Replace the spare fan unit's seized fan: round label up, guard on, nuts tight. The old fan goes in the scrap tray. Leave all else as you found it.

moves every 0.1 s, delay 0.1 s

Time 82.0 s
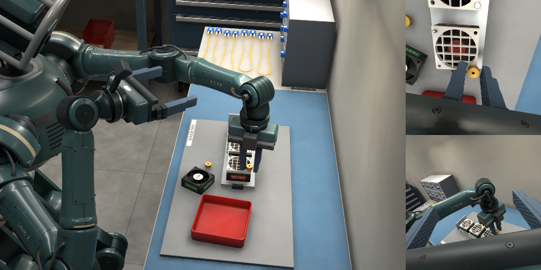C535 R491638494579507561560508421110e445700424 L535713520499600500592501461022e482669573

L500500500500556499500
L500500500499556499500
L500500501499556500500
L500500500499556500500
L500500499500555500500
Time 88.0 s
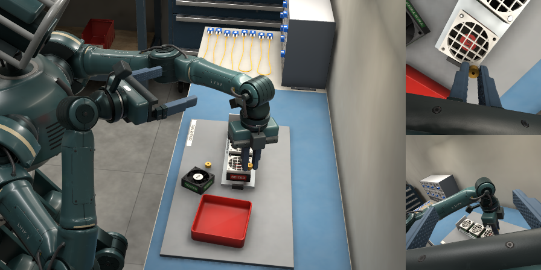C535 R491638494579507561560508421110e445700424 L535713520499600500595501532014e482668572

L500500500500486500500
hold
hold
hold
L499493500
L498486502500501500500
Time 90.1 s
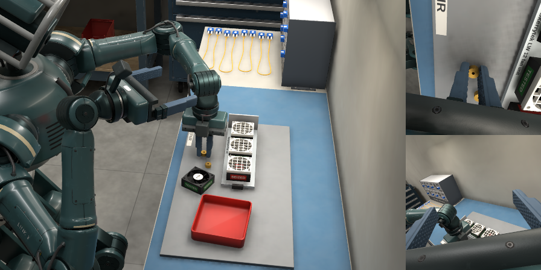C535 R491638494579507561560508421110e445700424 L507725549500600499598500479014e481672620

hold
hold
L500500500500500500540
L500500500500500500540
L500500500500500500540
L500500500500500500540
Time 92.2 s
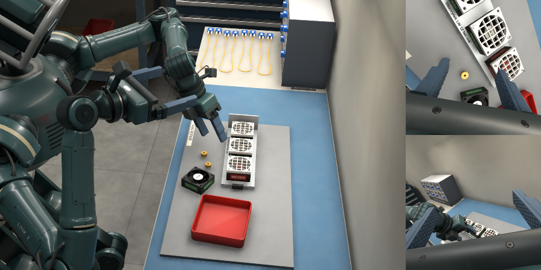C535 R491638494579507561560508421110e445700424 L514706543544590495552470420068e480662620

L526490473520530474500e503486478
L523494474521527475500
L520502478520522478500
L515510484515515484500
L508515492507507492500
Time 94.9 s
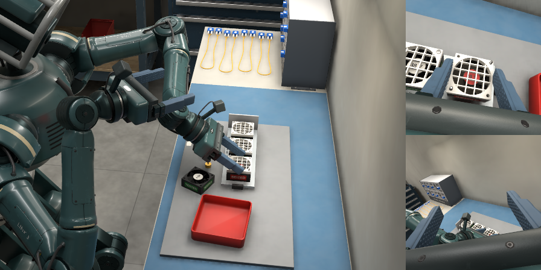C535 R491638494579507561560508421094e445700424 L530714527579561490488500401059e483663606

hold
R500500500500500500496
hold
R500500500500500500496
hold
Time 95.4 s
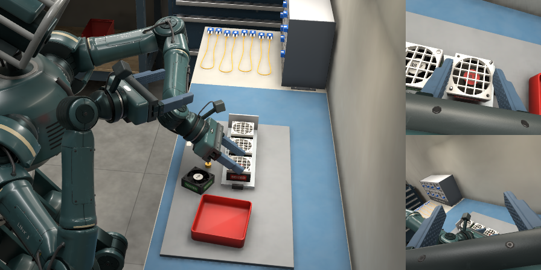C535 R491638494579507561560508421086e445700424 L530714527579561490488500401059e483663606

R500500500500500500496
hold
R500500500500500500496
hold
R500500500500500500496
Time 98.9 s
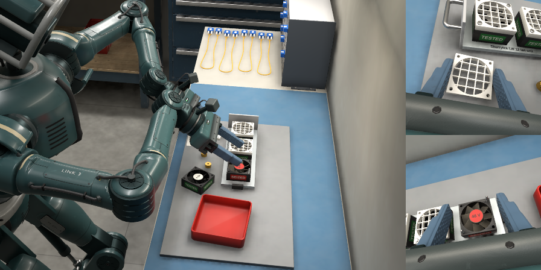C535 R530707527582556489487499401066e471681459 L514723576578559479474500403059e452673657

R500507500
hold
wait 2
L500500500500500500500
hold
hold
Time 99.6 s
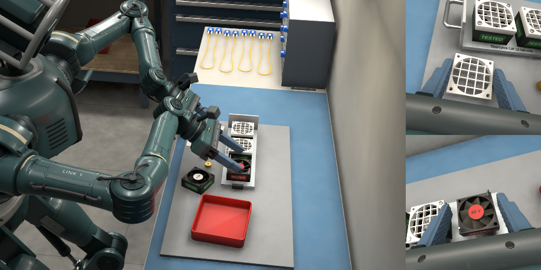C535 R530711527582556489487500401066e471683459 L514723576578559479474500403059e452673658

hold
L500500500500500500510
L500500500500500500509
hold
hold
L500498500
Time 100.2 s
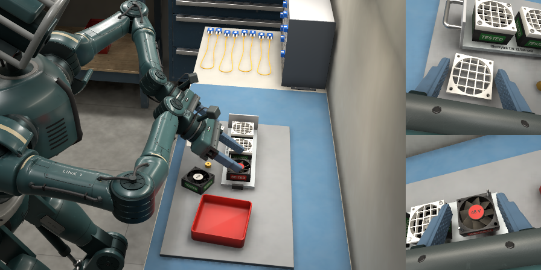C535 R530711527582556490487500401066e471683459 L514723576578559479474500403068e452673658

L500493500501502501500
L500485499501505501500
L500473498501511501500
L499467498500515500500
L499472498500513499500
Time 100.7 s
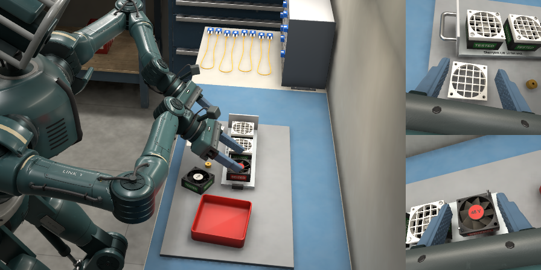C535 R530711527582556490487500401066e471683459 L514715575574561472464501407068e449671660

L499482498500508499500
L500492499500504500500
hold
hold
hold
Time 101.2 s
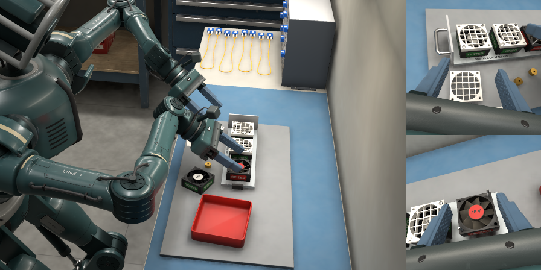C535 R530711527582556490487500401066e471683459 L513709575571560464454501411068e443669663

hold
L503500494500503500460
L506500485500507501460e510491494
L512500472500514501460
L518500460500521501460
L521500452499526501460
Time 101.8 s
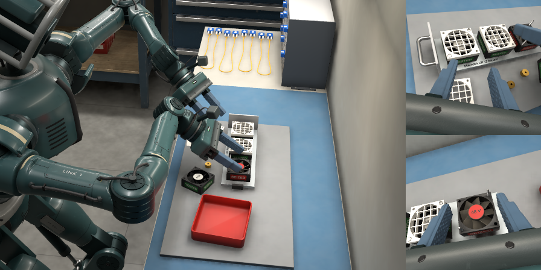C535 R530711527582556489487500401066e471683459 L517709566565561454442500419041e447667660

L522499450498527501463
L520500455497524499500
L515503465497519498500e524499477
L508509481498511499500
R501501500 L503514493
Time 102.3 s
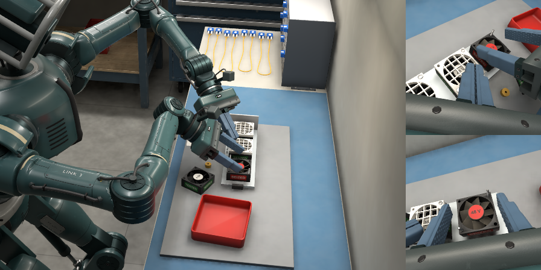C535 R530711527582556489487500401066e471683459 L526710545542559430415498448000e463663646

R504504500500499500500 L500514499
R508508499500498500500 L500513500
R510513499 L500515500
R510516499 L499520502
R508516499 L499523502
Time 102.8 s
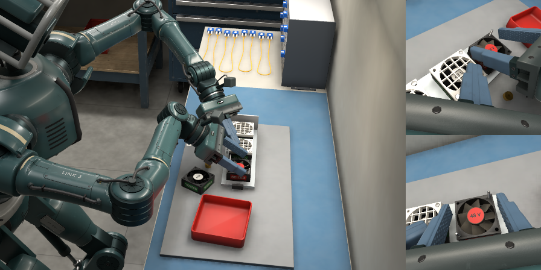C535 R533715527582556491489500401066e470684459 L527713544542556428414499449000e465665645

R506513499 L498527502
R505509499
hold
hold
hold
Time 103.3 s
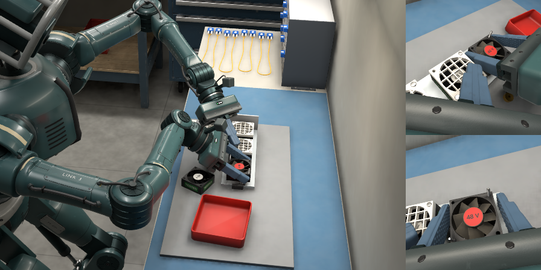C535 R535719526582556491489500401066e470687459 L527713543543553427414500449000e465666645

hold
R502501501
R504502501
hold
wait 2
R502501500500500501460
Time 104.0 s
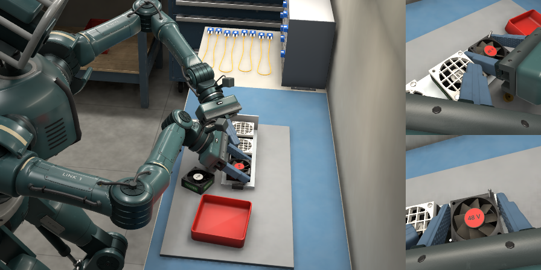C535 R535719527582556491489500401066e470687460 L527713543543553427414499449000e465666645

R502501500500500501460
R502501500500500500460
R502502500500500500490
R502501500500500500490
R502498500500500500490
R502495500500500499500
R502492500
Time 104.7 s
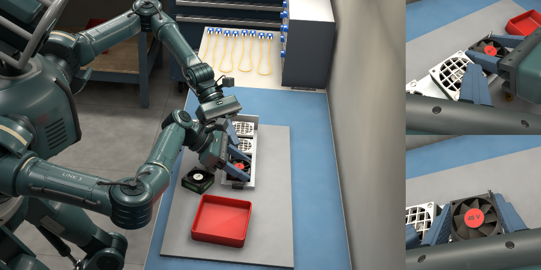C535 R535719527582556491489500401059e470687459 L527713543543553427414499449000e465666645

R502489500500500498500
R502487501
R502489501
hold
hold
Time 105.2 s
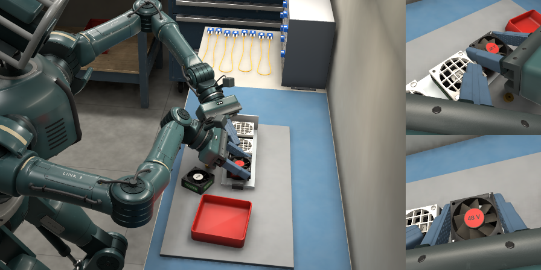C535 R535716527583554490489499401059e471686460 L527713543543553427414499449000e465666645

hold
R502493500502500502500
R502491501502499503500
R502487501
R501485500
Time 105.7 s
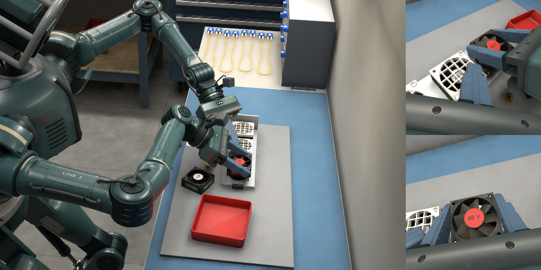C535 R535715527582556491490500401059e471685459 L527713543543553427414499449000e465666645

R501482500
R500478501
R500479501
R500484501501500502500
R501499499
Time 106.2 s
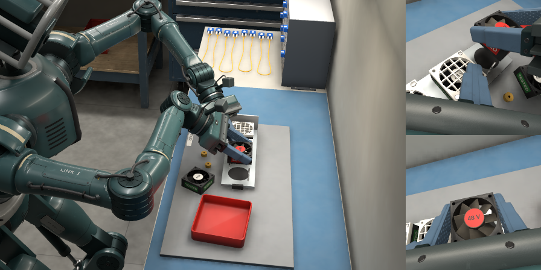C535 R535704527583556492490501401059e471681459 L527713543543553427414499449000e465666645

R504507499
hold
R502505500
hold
hold
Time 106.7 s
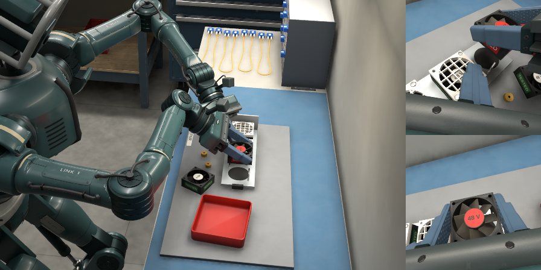C535 R535705527582557492490500401059e471680459 L527713543543553427414499449000e465666645

R502503500
R502504500
hold
hold
hold
R500501494500501500500 L499521503
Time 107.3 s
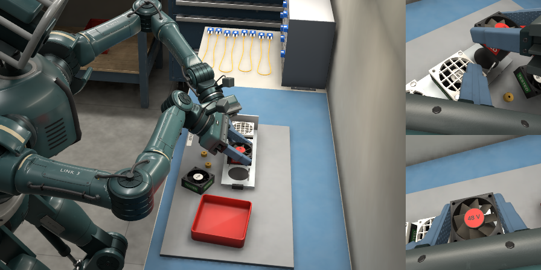C535 R535706527582557492490500401059e471681459 L527713543543553427414499449000e465666645

R498501486 L499513504506499506500
R494501473500502500500 L499502504506496506500
R489501462500503500500e487498465 L498493505505492505500
R485500451500504500500e482497457 L491489517505484505500e490486506
R483499446500504500500e477498455 L484490532505476504500e481494518
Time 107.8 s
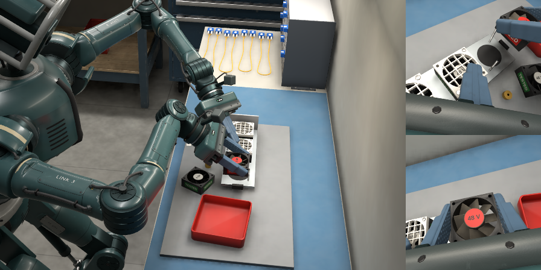C535 R532706514582556489486501401059e468681450 L527711545545560433418497442000e464663645

R482499443500504500500 L480495543504471503500
R483501445500504501500 L479498547502470502500
R485504450500504501500 L478499547502470501500
R487508459499503500500 L478502545501471500500
R492512475 L483512535501478499500
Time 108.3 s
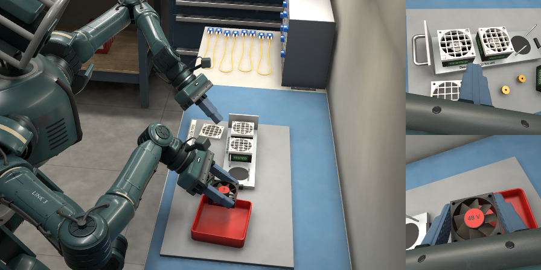C535 R523707487581557484480501402059e453681427 L516709567568565466456499410000e453664655

R497514489 L488523525501485499500e495508504
R500509498 L494526512501492500500
L498521504
R500501500 L500512501
hold
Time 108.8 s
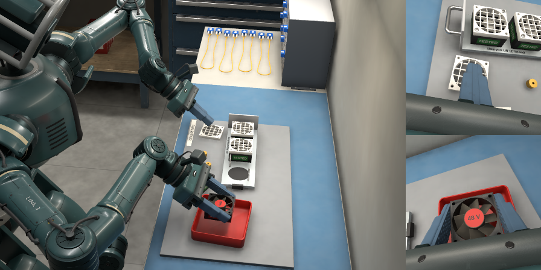C535 R521711482581557483479500402059e448683422 L512718576574564480474500403000e451668658

L500501500
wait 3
R499499500
R498498500
hold
hold
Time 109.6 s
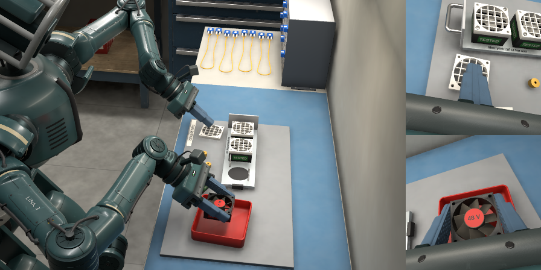C535 R521710482581557483479500402059e448683422 L512719576574564480474500403000e451668658

R500501500
R499508500
R499515501e500503500
R498521502
R499521502501499500500
R499518502
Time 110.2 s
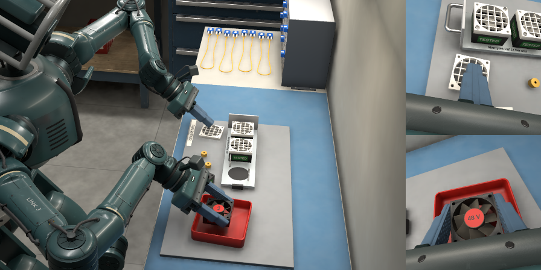C535 R520716482581557483479500402059e448685422 L512719576574564480474500403000e451668658

R500512500500500500500
R500506500
hold
hold
R499501500500500500510
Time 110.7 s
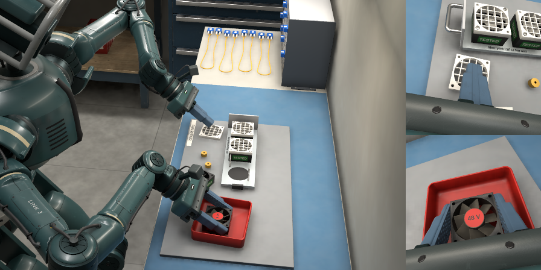C535 R520721483581557483480500402059e447688422 L512719576574564480474500403000e451668658

R500501500500500500509
R500501500
hold
R498497501
R496492501
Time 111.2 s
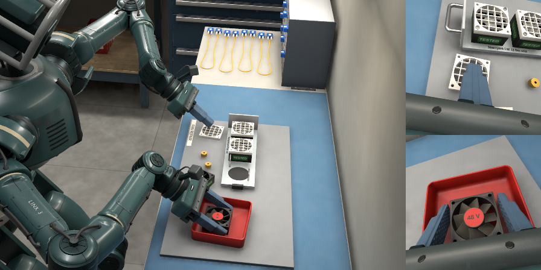C535 R520721483581557483480500402068e447688422 L512719576574564480474500403000e451668658

R492482501500502500500
R487471501501505501500
R483467511501509502500
R482472526501513502500e533477533
R483482541500515502500e542467550
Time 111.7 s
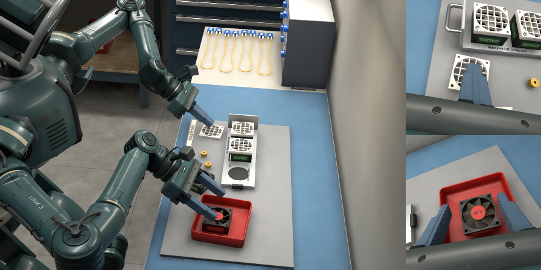C535 R514709486578558477471501404068e450684424 L512718576574564480474500403000e451668658

R485492549500515502500e541463561
R487498552500514502500e534465567
R488500552500514501500e526469572
R489504547500512500500e516471565
R491512537500509500500e508479553
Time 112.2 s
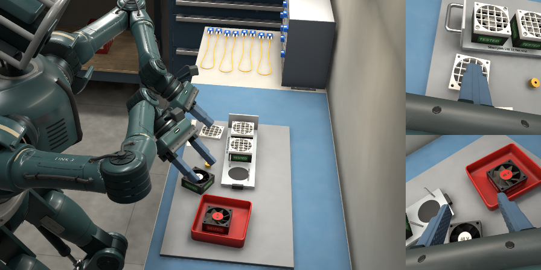C535 R507706511568560458447500415068e469667456 L512719576574564480474500403000e451668658

R494517523500506501500e503487535
R497517510e501495517
R499512503501500500500e500497505
R500506500
hold
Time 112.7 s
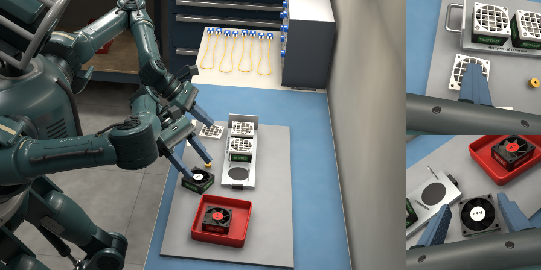C535 R505713519565560453441500419068e471660473 L512718576574564480474500403000e451668658

hold
R502505497500499500500e499496498 L500500500500500500540
R505510495500497500500e497490498 L500500500500500500540
R507515495e497489500 L500500500500500500540
R506517496e498492503 L500500500500500500540
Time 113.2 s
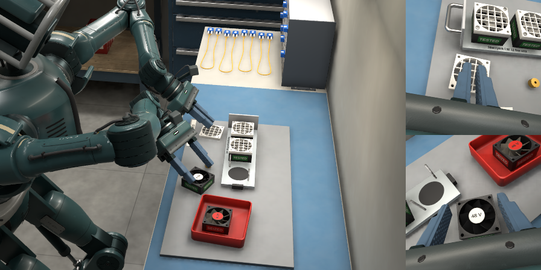C535 R506716518566560455443500418068e470658472 L512719576574564480474500403013e451668658

R506516496 L500500500500500500540
R505513496 L500500500500500500540
R503508498 L500500500500500500533
hold
R500500500
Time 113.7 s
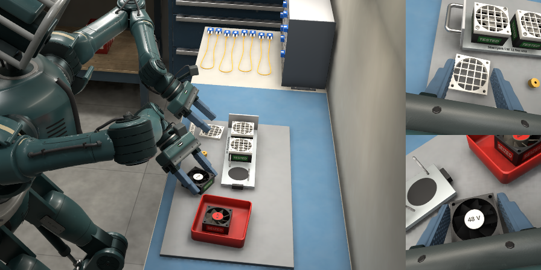C535 R509722516566560455443500418068e470658473 L512719576574564480474500403058e451668658

hold
hold
hold
R500500500500500500460
R500500500500500500460
R500500500500500500460
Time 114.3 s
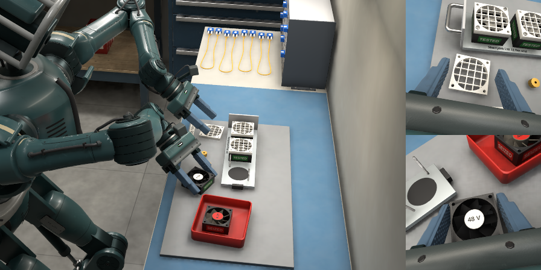C535 R509722516566560455443500418062e470658473 L512719576574564480474500403068e451668658

R500500500500500500490
R500497501500499500490
R500491501500497501490
R501481501500494501500
R501469501500490501500
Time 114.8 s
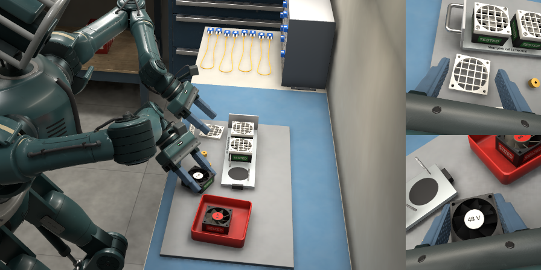C535 R509721516566560456445500417059e470657472 L512719576574564480474500403068e451668658

R509464505501486501500
R523464510501482501500
R537475515500481500500
R548487518500481499500e498499494
R547498517500483499500
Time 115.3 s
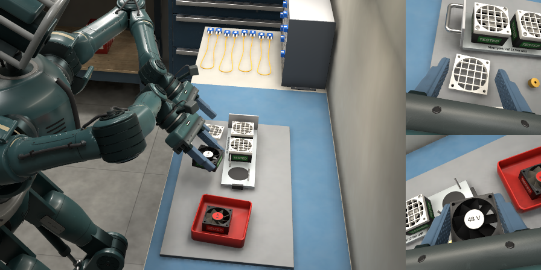C535 R517705520574562475468500405059e466649463 L512719576574564480474500403068e451668658

R541502515500486498500
R528506511500490499500
R515510506500495499500
R505510502
R501506501
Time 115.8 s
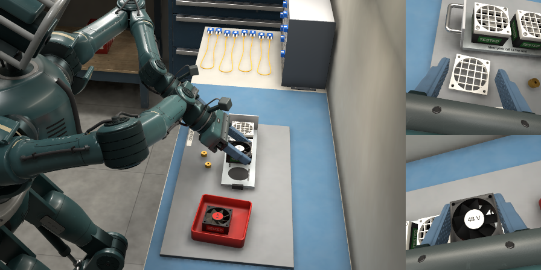C535 R535706526579561491489500401059e467653463 L512719576574564480474500403068e451668658

hold
hold
hold
R500502499
R501505498
R501507498
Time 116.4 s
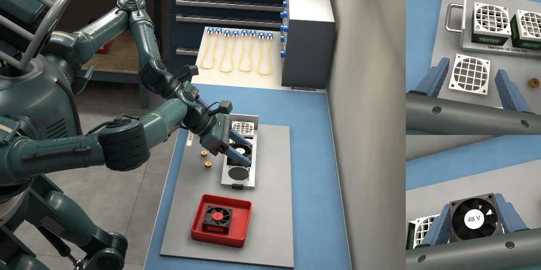C535 R535708527579560491489500401059e468654464 L512719576574564480474500403068e451668658

R500508499
R500509500500500501500
R500511500500500502500
R500514500
R500515500
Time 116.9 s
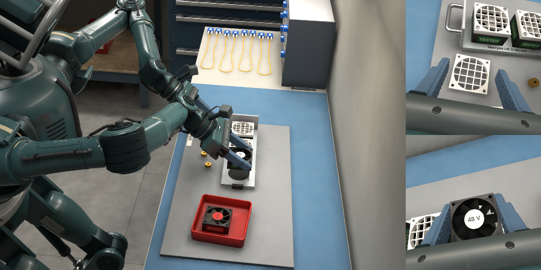C535 R536710526579560491489500401059e468656464 L511718576574564480474500403068e451668658

R500515499
hold
hold
R500513500
R500513500
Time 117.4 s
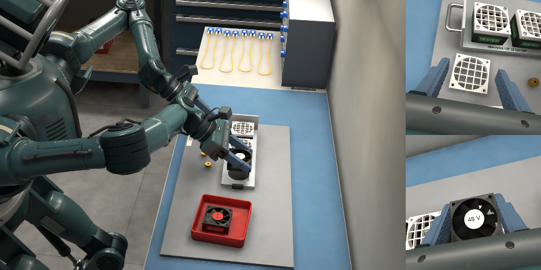C535 R536711526580560491489500401059e469656464 L511718576574564480474500403068e451668658

R500516500
R499519500500500502500
R499524500
R499528500e503508503
R499529500
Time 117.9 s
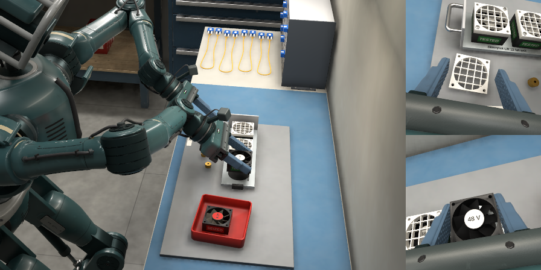C535 R536713526581558490488499401059e469657465 L511718576574564480474500403068e451668658

R499529500 L502502500
R499529500502500505500 L505506499
R499530499 L507511498500500501500
R499533499499500505500 L508514498
R499533499 L507514499
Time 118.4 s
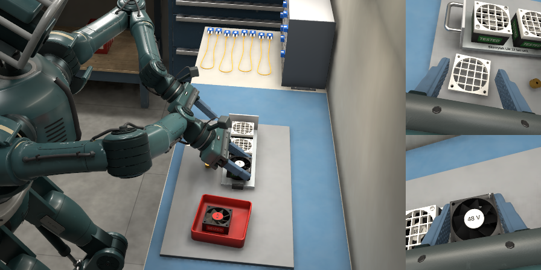C535 R536718526580559492489501401059e470660465 L512720576574564480474500403068e452669657

R499530499 L506509500
hold
hold
hold
hold
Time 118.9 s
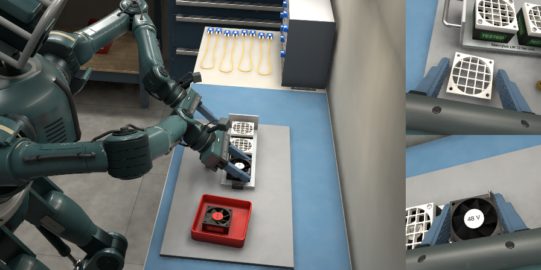C535 R536719526581559491489500401059e470661465 L514724576574565480474500403068e453670656

hold
L504502500
L506502500
hold
hold
hold
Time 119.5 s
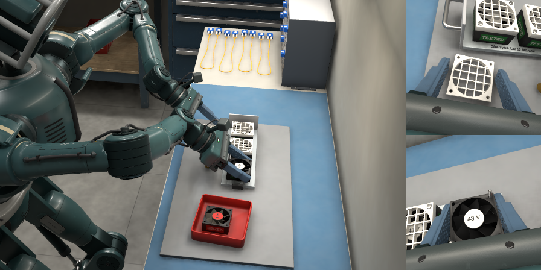C535 R536719526581559491489500401059e470661465 L514724576574565480474500403068e454670656

R499530499
R499530499500500504500
R499530499500500503500
R499530499500500502500
R499530499500500502500
hold
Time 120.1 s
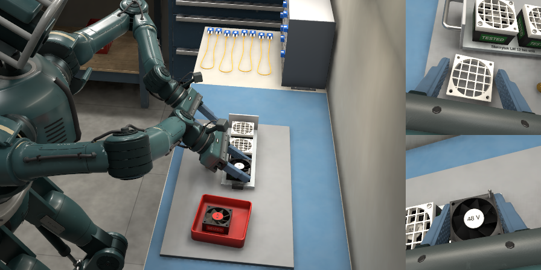C535 R536719526582556491489500401059e470661465 L514724576574565480474500403068e454670656

R499530499500500504500
hold
hold
R499524499500500504500
R499517499500500503500
R500510500500500501500
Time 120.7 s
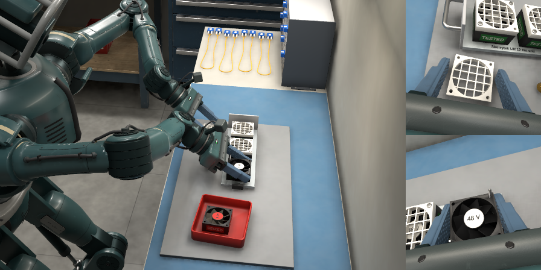C535 R536719526583555490489500401059e470661465 L514724576574565480474500403068e454670656

R500504500
R500503500499499500500
hold
hold
hold
R500500500500500500500
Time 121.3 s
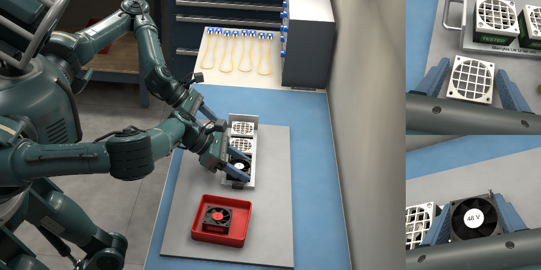C535 R536719526583555491489500401059e470661465 L515724576574565480474500403068e454670656

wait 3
R500500500500500500510 L500501500500500500496
R500500500500500500509
L500501500500500500496
R500501500 L500500500500500500496
hold
